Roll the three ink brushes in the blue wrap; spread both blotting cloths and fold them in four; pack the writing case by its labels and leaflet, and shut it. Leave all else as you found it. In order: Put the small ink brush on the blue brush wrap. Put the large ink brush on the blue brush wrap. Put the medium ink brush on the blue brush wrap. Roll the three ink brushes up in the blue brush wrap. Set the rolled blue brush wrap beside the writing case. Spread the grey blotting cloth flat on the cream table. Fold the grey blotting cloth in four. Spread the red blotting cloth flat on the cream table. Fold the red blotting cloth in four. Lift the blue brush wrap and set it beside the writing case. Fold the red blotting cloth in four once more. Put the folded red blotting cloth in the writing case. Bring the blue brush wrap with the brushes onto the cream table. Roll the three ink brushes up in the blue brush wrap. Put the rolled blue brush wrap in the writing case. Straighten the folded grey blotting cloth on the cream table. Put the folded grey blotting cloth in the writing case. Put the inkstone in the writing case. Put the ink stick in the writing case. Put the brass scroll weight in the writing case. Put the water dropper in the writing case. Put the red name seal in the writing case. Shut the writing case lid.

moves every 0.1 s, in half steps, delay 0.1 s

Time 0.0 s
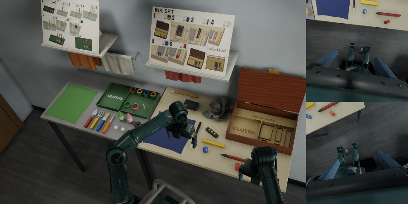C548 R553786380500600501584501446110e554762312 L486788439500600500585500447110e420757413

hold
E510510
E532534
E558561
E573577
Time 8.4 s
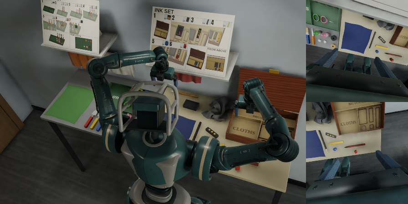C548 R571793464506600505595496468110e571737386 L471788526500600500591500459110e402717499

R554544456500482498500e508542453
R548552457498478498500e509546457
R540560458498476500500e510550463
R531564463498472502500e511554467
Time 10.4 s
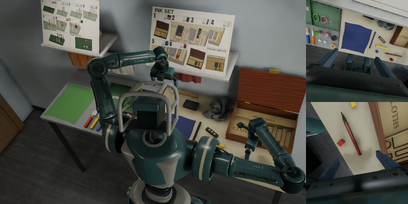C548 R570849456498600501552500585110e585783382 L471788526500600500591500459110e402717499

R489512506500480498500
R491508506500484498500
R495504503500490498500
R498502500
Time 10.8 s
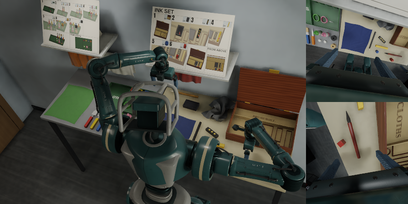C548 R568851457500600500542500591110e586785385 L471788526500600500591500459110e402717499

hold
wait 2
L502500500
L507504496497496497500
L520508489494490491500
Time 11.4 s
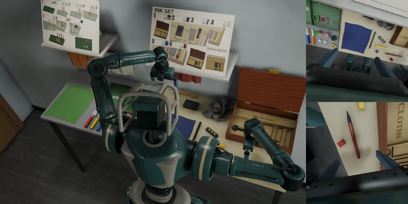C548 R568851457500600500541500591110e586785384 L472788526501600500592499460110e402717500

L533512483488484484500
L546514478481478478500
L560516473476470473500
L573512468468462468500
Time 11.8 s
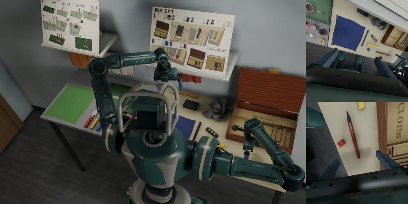C548 R568851457500600500542500591110e586785384 L481791521516598489595482476110e402720504

L582506464462452465500e504520526
L588500464453444465500
L594490469445436465500
L598480479435428467500
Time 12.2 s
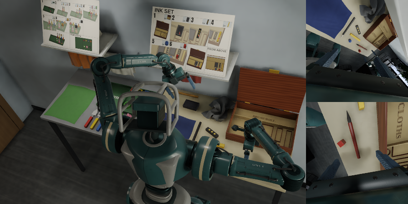C548 R568851457500600500542500591110e586785384 L499791514547584472588459523110e403725510

L595474494426420469500
L591470513416414471500
L581470533409410475500
L570476556400406481500
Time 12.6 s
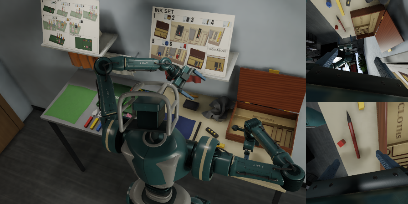C548 R568851457500600500542500591110e586785384 L517784514579553470548477585106e403733517

L559500593391398487500
L547534641381390489500
L509512523498500500504 B500500500
L494522501533530509500
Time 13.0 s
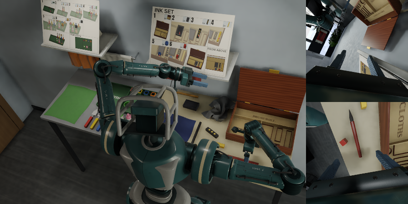C548 R568851455501600501542499591110e586784384 L523778517592536481513518598060e402738521

hold
hold
hold
hold
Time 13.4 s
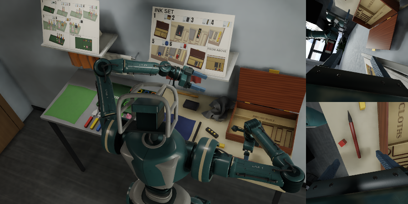C548 R567851456501600500542499591110e586785384 L522779514588540476521511597091e402736519

L505510515498494502519
L498512500
L488512484
L481512471
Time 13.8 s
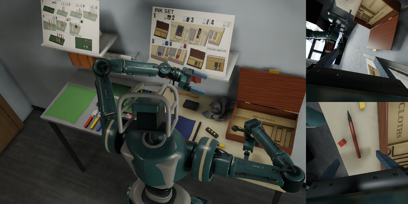C548 R568851456500600500542500591110e586785384 L521779511589540478520510598110e400735518

L475506452
L475498444
L479500449
L484502465
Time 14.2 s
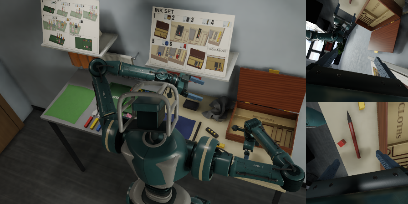C548 R568851456500600500542500591110e586785384 L516780501589541478519511598110e396733516

L490502482
hold
hold
L500500500
hold
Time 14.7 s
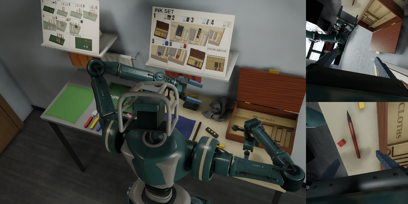C548 R568851456500600500542500591110e586785384 L515780499589541478519511598110e395732515

L502500500498498500500
L505502503492494502500
L510506506482488502500
L513508512474482502500
L518512515464474502500
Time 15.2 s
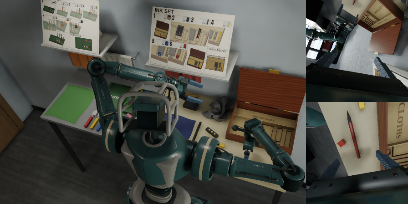C548 R568851456500600500542500591110e586785384 L516781500590540480513520597110e397733516

L520514518453466502500
L521522522444460504500
L522528526436456506500
L519536529430450507500e523538530
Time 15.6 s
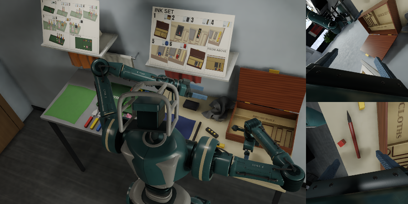C548 R568851456500600500542500591110e586785384 L521784504592537490488553584110e400740522

L515544531422444507500e525542529
L511554530416440508500e525550529
L504566530412436509500e525558529
L496576528410430511500
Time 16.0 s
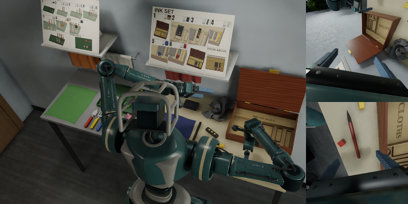C548 R568852456500600500542500591110e586784384 L524794510591541506459586531110e405750528

L484584522411426513500
L474592514411424515500
L466598505414422517500
L456600497416418518500
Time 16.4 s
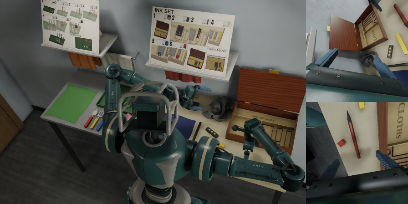C548 R568851456500600500542500591110e586784384 L520812514579558520456575451110e410764533

L448596487423418521500e521574512
L442592478429418524500e515578511
L436586471436422526500e513574505
L431576464443424529500e509570502
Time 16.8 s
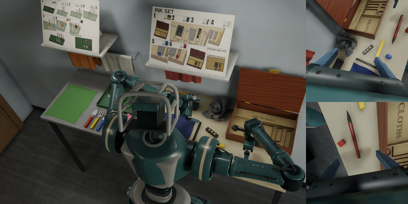C548 R568851456500600500542500591110e586784384 L509832511554581521493530405110e414779535

L430566460451428529500e510564498
L431556458460434531500e511560495
L436546461468442530500e507554494
L440536462473448528500e507552492
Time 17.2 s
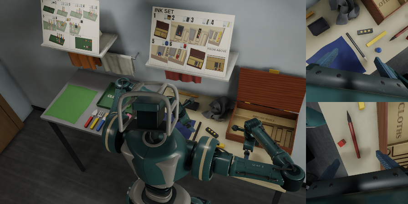C548 R568851456500600500542500591110e586784384 L494845502526596512539501408110e415792534

L446526467479456527500e506548490
L455518471483464524500e506540490
L464514477488472519500e503528493
L471512482493478514500e501518496
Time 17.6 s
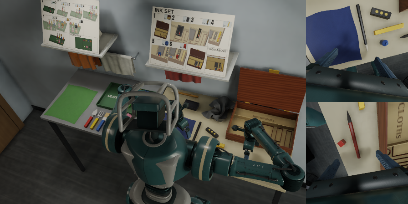C548 R568851456500600500542500591110e586784384 L484850496506600503565498424110e416801533

L481506488496486509500e501514496
L490502494497494507500
hold
hold
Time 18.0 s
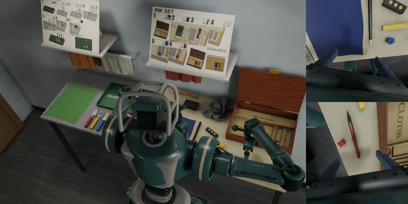C548 R568851456500600500542500591110e586784384 L480851493500600500572500430110e416803532

E500499
E495484
E487458
E479434
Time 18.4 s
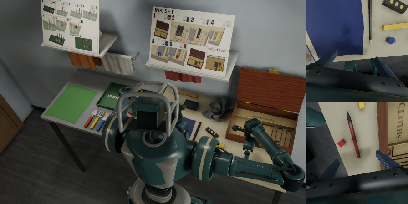C548 R568851456500600500542500591110e586784384 L480852493500600500571500430110e416802532

E477426
E482442
hold
hold
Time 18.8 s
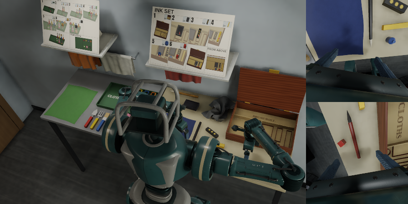C548 R568851456500600500542500591110e586784384 L480851493500600500571500430110e416802532

hold
hold
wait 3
E499511
E497537
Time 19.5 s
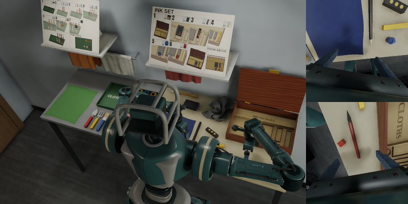C548 R568851456500600500542500591110e586784384 L480851493500600500571500430110e416802532

E495572
E493604
E491624
E491625
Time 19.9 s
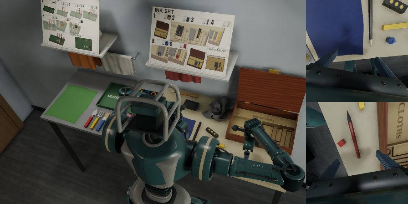C548 R568851456500600500542500591110e586784384 L480852493500600500571500430110e416802532

E492608
E495576
hold
hold
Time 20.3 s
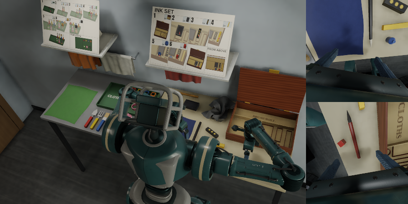C548 R568851456500600500542500591110e586784384 L480852493500600500571500430110e416802532

hold
hold
hold
hold
R500500500500500500488 L503502503500498500488
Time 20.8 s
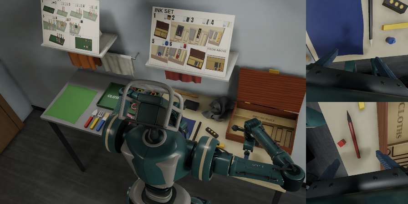C548 R568851456500600500542500591110e586784384 L480852493500600500571500430110e416802532

R500508500 L520508512500492500500
R500516500500500500470 L539518523499484498470
R499522498 L556526534499478498500
R499526498500500500471 L565528539500474500470
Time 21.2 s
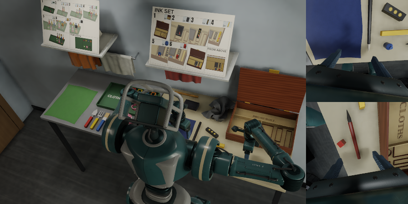C548 R568854456500600500542500591082e586785384 L487855498500600500578500437083e420804531

R499530498 L567532540500472500500
R500530500500500500477 L567534538500474500476
R500530500 L554534535501480497500
R500530500500500500490 L540530525501484497488
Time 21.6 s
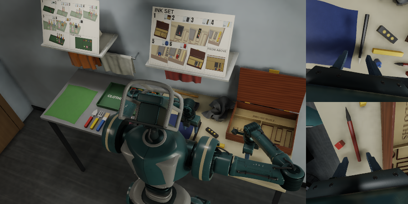C548 R568860456500600500542500591050e586786386 L500862506500600500588500452050e429807528

R499530498 L524530517501490497500
R500530500500500500495 L514532509500494500495
R500534500 L509534507
R500536500500500500496 L507534506500498500496
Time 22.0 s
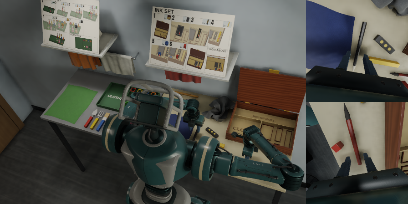C548 R568867456500600500542500591040e586789387 L504868508500600500590500457039e431810526

R500536500 L504532505502498499500
R500534500501500502497 L504532505502498499497
R500532500 L504528505
R499530498500500500500 L503526503500498500500
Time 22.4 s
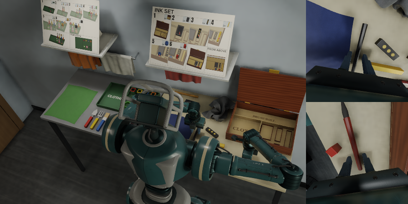C548 R568874456499600500542501591033e587791389 L505875509500600500591500458032e432813525

R500522500 L503520503
R500516500 L503514501
L501508502
hold
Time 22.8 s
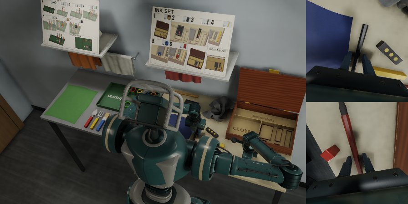C548 R568878456500600500541500591033e587793390 L506878510500600500591500459032e432814524

R500500500
hold
R500500500500500500467 L499500498500500500469
hold
L500500500
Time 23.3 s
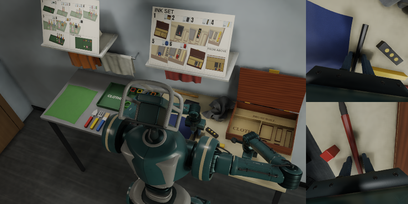C548 R568878456500600500541500591022e587793390 L505878509500600500591500459019e432815524

hold
hold
hold
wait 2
R500484500 L496484501500506500500e497486508
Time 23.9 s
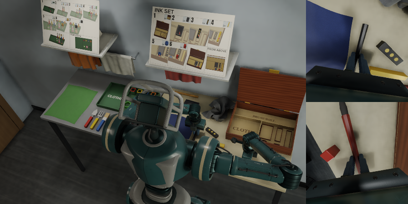C548 R568878456500600500541500591015e587793390 L505878510500600500591500459013e432815524

R500464500 L494468502500512500500e494476513
R500450500 L491456506500516500500
R499446498 L490456506498518501500
R500452500 L488460509500522500500
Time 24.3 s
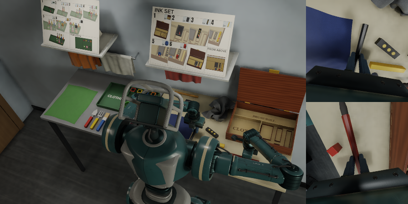C548 R568869456500600500542500591015e586789387 L504870511500600500586500449013e430810527

R498462501 L486470508500524500500
R500474500 L486482508500524500500
R498484501 L484492508500524500500
R497488503 L483498511500526500500
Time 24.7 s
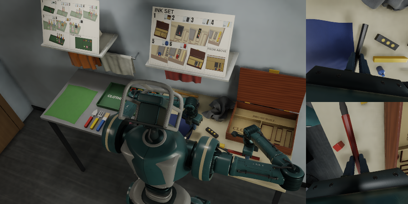C548 R567863456500600500542500591015e586787386 L501866512500600500576500435013e427807529

R496490506 L481498512500528500500
R494490507 L479498512500530500500
R492492507 L477498513500532500500
R490492508 L475498514500534500500
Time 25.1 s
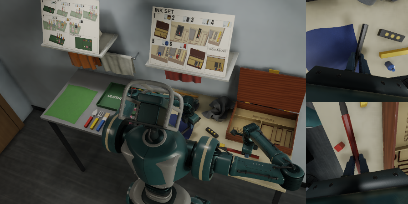C548 R566861457500600500541500591015e586788387 L497866515501600500560500420013e423806530

R490492508 L474498515500534500500
R488492509 L474500515500534500500
R487494511 L474500515501534502500e475484508
R486494514 L474500517501536502500
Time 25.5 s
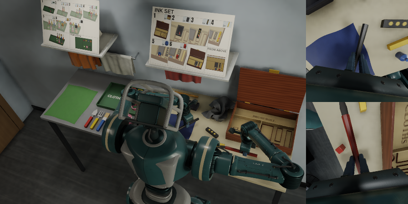C548 R563859459500600500542500591015e587789389 L490866518500600500536500407013e417803532

R486494514 L474498517500536500500
R484494513 L474500515498534501500
R484496515 L474500515500534500500
R483496517 L474500515500534500500
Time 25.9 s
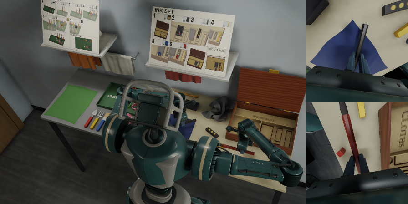C548 R561858462500600500541500591015e588791393 L486865521500600500514499401013e412801533

R481498518 L474498515500532500500
R479498517 L477498513500532500500
R481498516 L479500512500530500500
R479498519 L481500512500528500500
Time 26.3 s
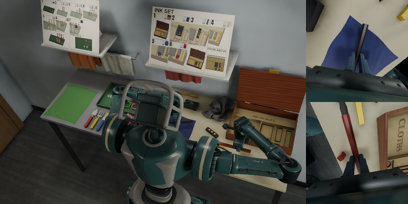C548 R556858466500600500542500591015e588795398 L480865524500600499488499401013e406800533

R478498521500502500500 L481500512500526500500
R474500527 L483506511500526500500
R466500535e501520551 L484514508500528500500
R458500542 L484524508500526500500e489498500
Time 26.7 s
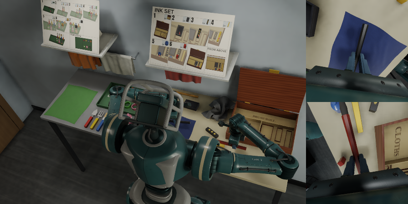C548 R551858471500600500542500591015e588799406 L477867526500600499471499404013e403800533

R454500546 L484532508500524500500e491500499
R453500544500502500500 L488532509502518499500e492508497
R457502538 L493534505500512500500
R467500530 L496528501500506500500
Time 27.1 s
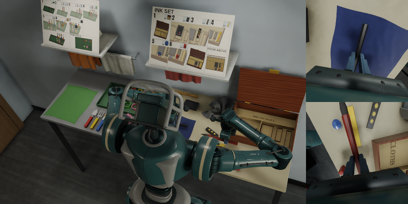C548 R541858480500600499543500590015e586804420 L474873528500600499459500409013e401801532

R475500523 L499524498
R481500516 L500518500
R483500511 L500514500
L500508500
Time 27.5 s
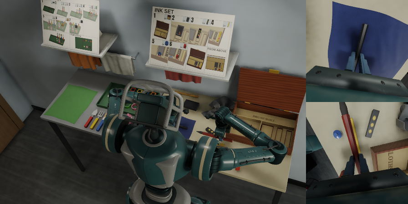C548 R537858484500600500543500590015e585806426 L474877528500600499458500409013e401803532

hold
R500500500
L500500500
L500500500500502500515
hold
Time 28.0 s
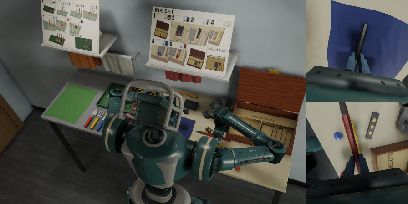C548 R536858484500600500543500590015e584806426 L474878528500600499458500409013e402803532

L500500500500500500500
hold
hold
hold
R499500503 L500490500
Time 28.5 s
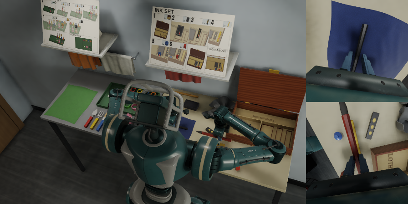C548 R536858484500600500543500590015e584806426 L474878528500600499457500410028e402803532

R497500503 L500478500
R495500504 L500470500
R493500505 L501468502
R493500505 L501468504
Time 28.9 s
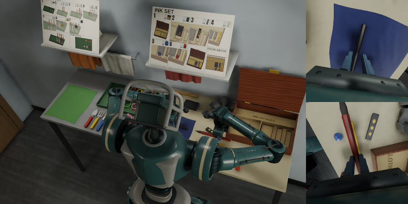C548 R535858485500600500543500590015e584807428 L474872528500600499457500410028e401801532

R491500506 L501474504
R488500509 L502482506502500499500
R483500511 L504488516
R477502513 L506490528504500499500
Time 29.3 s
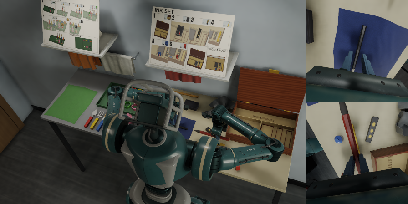C548 R533858487500600500543500590015e583808431 L475868529501600500457501410028e401799533

R472504515 L509490539507500497500
R465506520 L511490549509500496500
R461506522 L513492560511498496500
R458508525 L515492567510498494500e508488503
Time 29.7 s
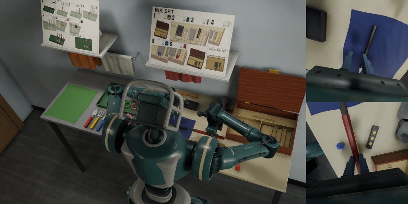C548 R526859491500600499543500590015e579811438 L477866539503600506458507410028e401798533

R454508526 L517492571512500493500
R451508528 L518494574513500495500
R449508529 L518494574513498495500
R449510529 L517494577512498493500
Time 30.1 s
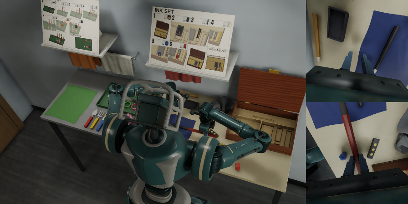C548 R516861496500600499543500590015e573814447 L481865555507599515459516410028e404796534

R449510529 L516496575512500493500
R448510527 L517496571511500496500
R448510527 L517496564509500496500
R451508528 L516496556507500497500
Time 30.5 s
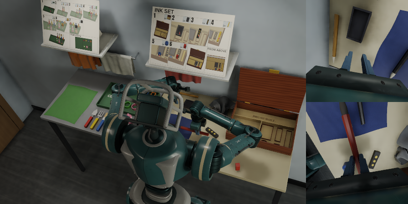C548 R505863502500600499543500590015e565817456 L484864569510597522460524412028e409797534

R453508527 L513500551507498497500e526498501
R454508525 L515502544e525496499
R452510525 L513506540504500499500
R450510526 L512510536
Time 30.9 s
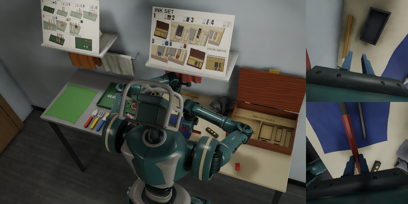C548 R495865507500600500543500590015e556818464 L487865579511596525460528412028e414797534

R448510527 L511514534
R450510526 L511514532502500499500
R456510524 L511516528
R465508520 L508514520
